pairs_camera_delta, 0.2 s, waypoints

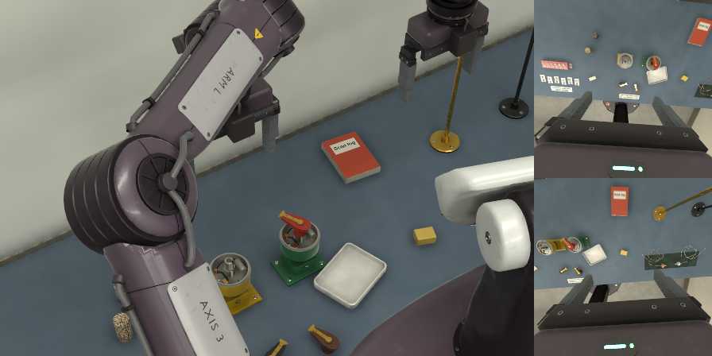R 256 -149 1273, 2 67 74, 86 -39 34, 110. L -49 -24 1128, 2 67 74, 86 -39 34, 110. Camera 1208, -2 -67 -74

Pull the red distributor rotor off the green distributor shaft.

L: position x=+0 y=+0 z=+0
